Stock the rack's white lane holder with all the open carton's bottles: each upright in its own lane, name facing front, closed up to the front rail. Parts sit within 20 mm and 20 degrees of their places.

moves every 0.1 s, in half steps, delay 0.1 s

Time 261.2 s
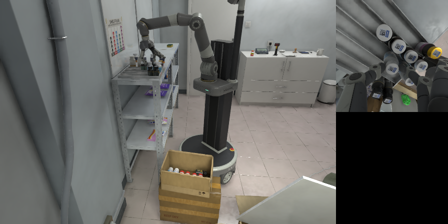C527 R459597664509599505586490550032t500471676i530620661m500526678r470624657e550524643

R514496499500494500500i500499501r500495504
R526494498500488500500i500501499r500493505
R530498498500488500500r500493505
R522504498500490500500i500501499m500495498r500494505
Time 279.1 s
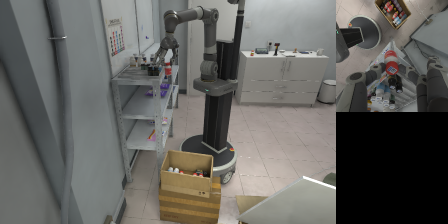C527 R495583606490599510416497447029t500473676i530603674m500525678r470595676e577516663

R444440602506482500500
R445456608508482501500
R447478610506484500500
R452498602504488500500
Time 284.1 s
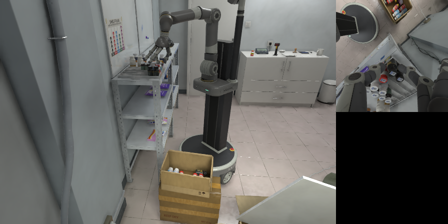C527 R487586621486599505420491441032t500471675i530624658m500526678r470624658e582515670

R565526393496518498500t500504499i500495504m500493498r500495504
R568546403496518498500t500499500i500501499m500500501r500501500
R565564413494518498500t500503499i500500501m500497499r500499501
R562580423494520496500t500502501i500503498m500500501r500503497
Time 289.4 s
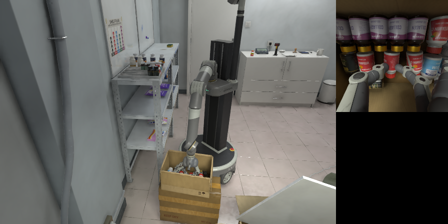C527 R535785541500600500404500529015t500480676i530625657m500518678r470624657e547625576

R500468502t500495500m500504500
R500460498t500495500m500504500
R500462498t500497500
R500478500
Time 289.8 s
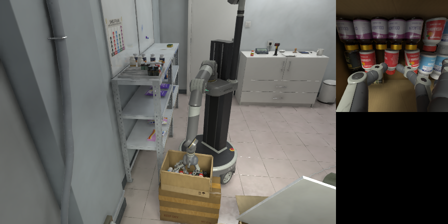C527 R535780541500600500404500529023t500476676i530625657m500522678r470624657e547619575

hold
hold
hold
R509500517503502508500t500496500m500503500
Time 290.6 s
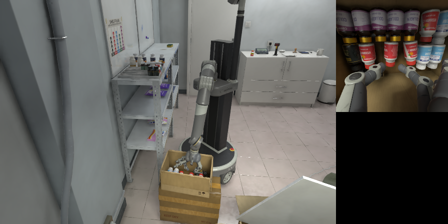C527 R538777547490599503405489531035t500470676i530625657m500528678r470624657e559615572

R504500506502500504500
hold
hold
hold
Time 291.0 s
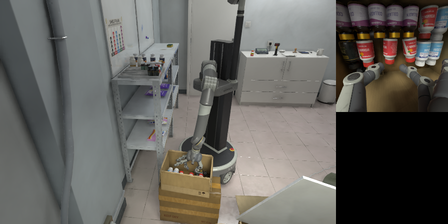C527 R538777549487599504406486531039t500467676i530625657m500530678r470624657e565615570

R500500502500492500500
R498504502500484500500
R498520502500482500500
R500538502500484500500
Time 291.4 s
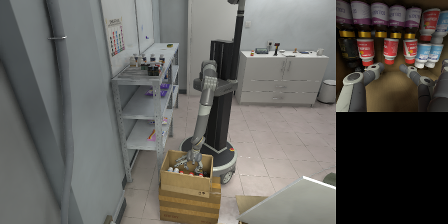C527 R538778549486599503404486523040t500467676i530625657m500530678r470624657e565615570

R500546502500490500500
R500546500
R498536500
R500524500
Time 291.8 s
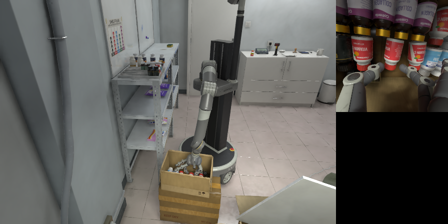C527 R538788549486599503402486517040t500467676i530625657m500530678r470624657e565624571

R500520500
R500518502
R500510500
R500502500
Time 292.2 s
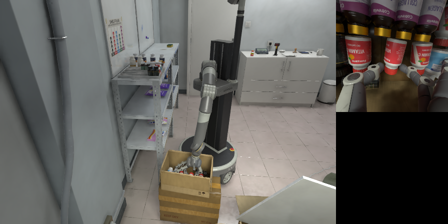C527 R538792549486599503403486517040t500467676i530625657m500530678r470624657e565629572

hold
hold
R500500500t500505500m500495500
Rt500506500m500494500
hold
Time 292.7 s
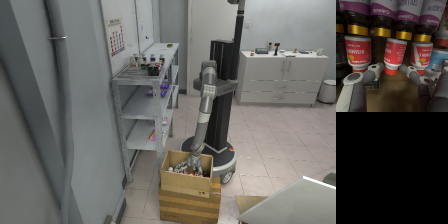C527 R538792549486599503403486517036t500469676i530625657m500528678r470624657e565630572

Rt500502500m500498500
Rt500503499i500498502m500494498r500498502
Ri500493506r500493506
R500496500t500504499m500493498
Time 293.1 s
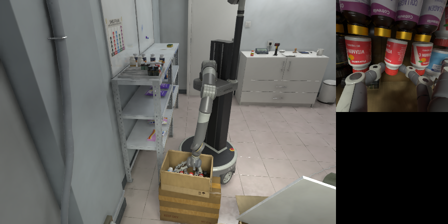C527 R538792549486599503403486517031t500471676i530624657m500526678r470624658e565630572

R498476498502500496500i500492506r500493506
R498454496507500493500i500493506r500494504
R495440492515502485500i500493505
R493436487522502478500
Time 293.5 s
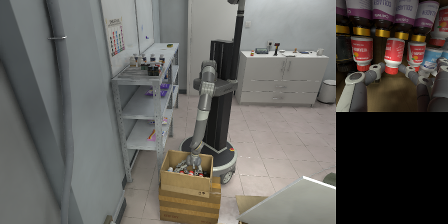C527 R538786549490599506402489517031t500471676i530616664m500526678r470615665e562625572

R490424477522502478500i500499500r500497502e430462517
R488412471518502481500i500499501e449456514
R488402473509500487500
R492398479501500492500
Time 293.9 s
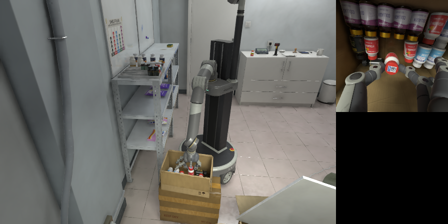C527 R536768544504598519402500518030t500472676i530613667m500525678r470611667e550615574

R497396492492500499500
R500390498484500505500i500501499
R502390502482500505500
R500396504484500505500
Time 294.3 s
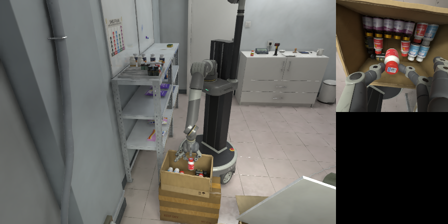C527 R535745542503599510402501517030t500472676i530611668m500525678r470611667e548592577

R500416502486500505500i500499500
R502438500490500503500
R500468500496500502500
R500490500
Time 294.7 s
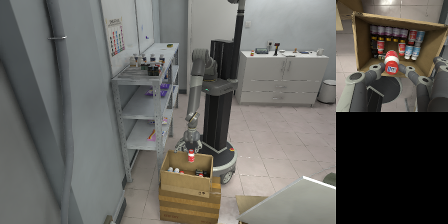C527 R535728542500600500402500517030t500472676i530611667m500525678r470611667e550572583

hold
hold
hold
hold
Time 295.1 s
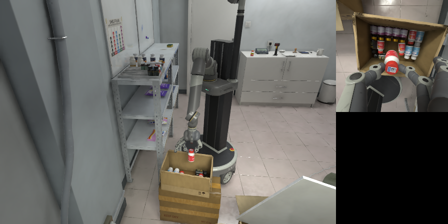C527 R536728542500600501402500517030t500472676i530611667m500525678r470611667e551571584

hold
hold
hold
hold
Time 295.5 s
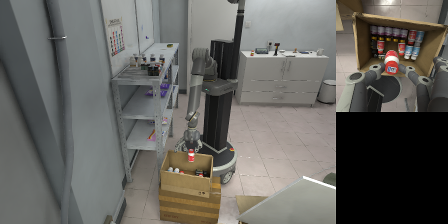C527 R535728542500600501402500517030t500472676i530611667m500525678r470611667e551571584

hold
hold
hold
R493472509498498500500t500507498i500499501m500491497r500498501
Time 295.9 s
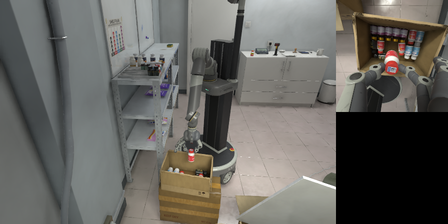C527 R535728542500600501402500517030t500472676i530611667m500525678r470611667e551571584

R486442519498496500500t500509497i500494504m500488496r500493504
R480412528500492500500i500492505m500487496r500492505
R477396534502490500500i500492505r500492505
R473384538500488500500i500492505r500492504e498412578
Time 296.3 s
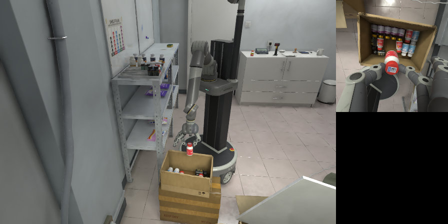C527 R532714547500600500401500513029t500473676i530605671m500525678r470604671e550561590

R473378540500488500500i500493504r500493504e499414586
R471374542502490500500e507418589
R471374540502490500500i500498501r500496502
R471376540502488500500
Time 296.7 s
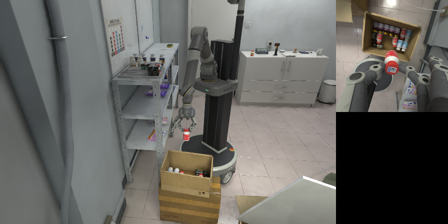C527 R527691554499600499400499506029t500473676i530598675m500525678r470597675e550541608

R471376540502488500500i500499500
R473378540502488500500
R475378540502488500500
R473376540502488500500i500498501
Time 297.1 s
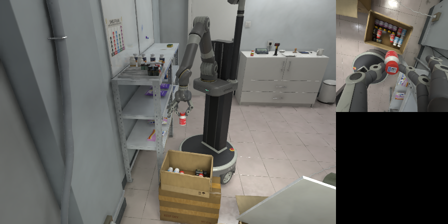C527 R520660564498600498400498496029t500473676i530596676m500525678r470595676e556527628

R473376542502490500500
R473376542502490500500
R473376540502488500500
R473376542502488500500
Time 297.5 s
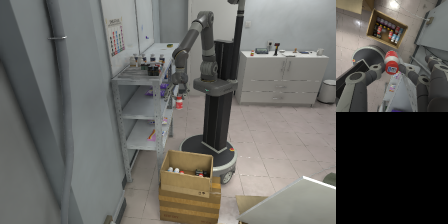C527 R514633573497600497401497487029t500473676i530595677m500525678r470595676e565519645

R470378544504488500500
R466382551504488500500
R459388559502490498500
R454396569502490498500
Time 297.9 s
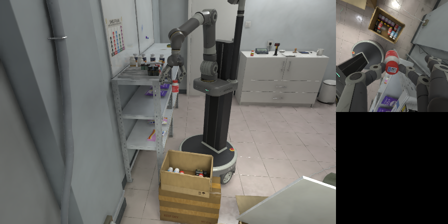C527 R508607584496600498402496478029t500473676i530595677m500525678r470595676e573516657

R450404576502488500500
R447408580502488500500
R445408582502488500500
R441414586502488500500
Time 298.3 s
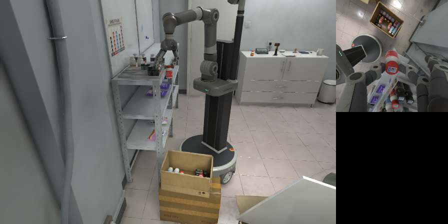C527 R497586601496600497405496470029t500473676i530595677m500525678r470595676e577516663

R439424589502490500500
R434438595502490502500
R430454603502488502500
R427472607502488500500
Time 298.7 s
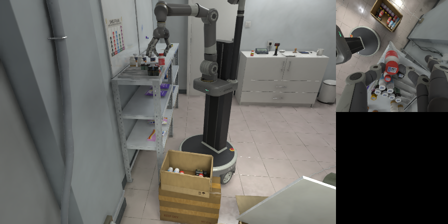C527 R483571621495600497408494462029t500473676i530595677m500525678r470595676e576516664

R427486609502490500500
R431496605502490502500
R440502596502492502500
R456518571
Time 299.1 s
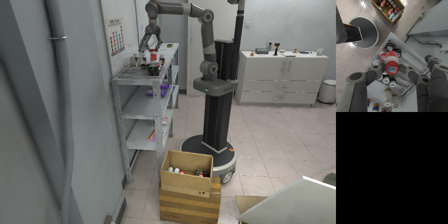C527 R468568644495600497411494454029t500473676i530595677m500525678r470595676e568517663

R475532542
R491524517
R498508504
hold
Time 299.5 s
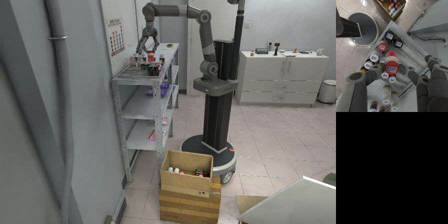C527 R463573652495600497412494453029t500473676i530595677m500525678r470595676e564517662

hold
hold
hold
hold
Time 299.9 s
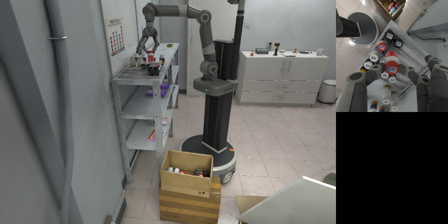C527 R463573652495600497412494453029t500473676i530595677m500525678r470595676e564517662

hold
hold
R500524502496500498500
R498548502494500496500
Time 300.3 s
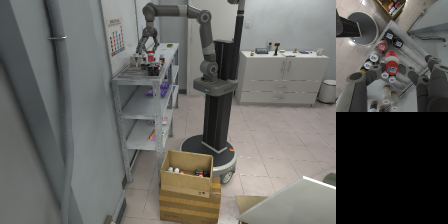C527 R463573652495600497412494453029t500473676i530595677m500525678r470595676e564517662

R496562502494500496500
R498564500
R502560500
R502550500
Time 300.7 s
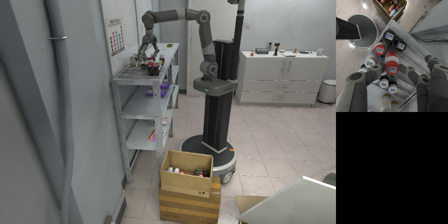C527 R462587652498600494412495454029t500473676i530595677m500525678r470595676e563517662

R500534500
R500520502
R502512506
R501510510
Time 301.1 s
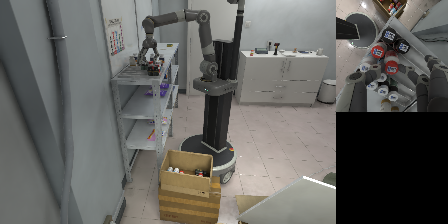C527 R463594652498600494412495454029t500473676i530595677m500525678r470595676e562517662

R502512506502500500500
R502516498504500500500
R503516490508500499500
R501514486510500499500
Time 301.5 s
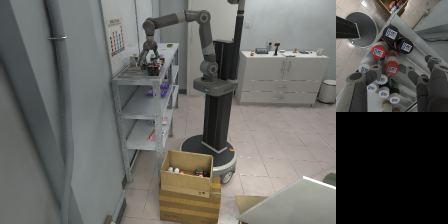C527 R463597653498600495412496453029t500473676i530595677m500525678r470595676e563517662

R501510488508500499500
R500506494
R500502498502500500500
hold
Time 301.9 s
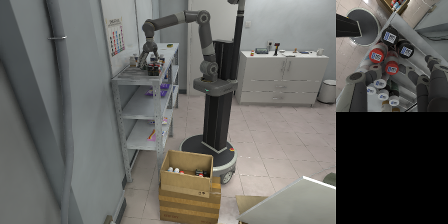C527 R463599651499600501411499453029t500473676i530595677m500525678r470595676e562518661

hold
Rt500504499m500493498
Rt500501500m500499500
Rt500498500m500501500
R500502500t500497500m500503500
Rt500496500m500504500
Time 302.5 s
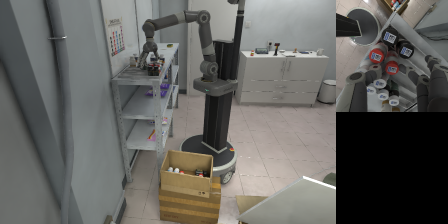C527 R463599651498600501412499453031t500472676i530595677m500526678r470595676e562518660

hold
Ri500506497r500505497
Ri500517491r500517491
R500484500t500499500i500519489r500517491
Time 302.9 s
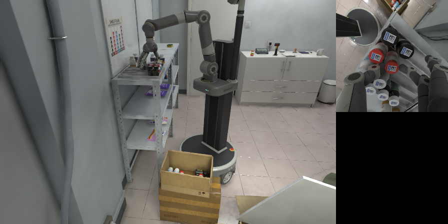C527 R463600651498600501412499453038t500468676i530595676m500530678r470595676e562518661

R500456500i500516490r500516490
R507438489500494500500t500500499i500513490r500514490
R519440465500486498500t500501500i500511491r500512490
R533456434502476498500t500503499m500496499
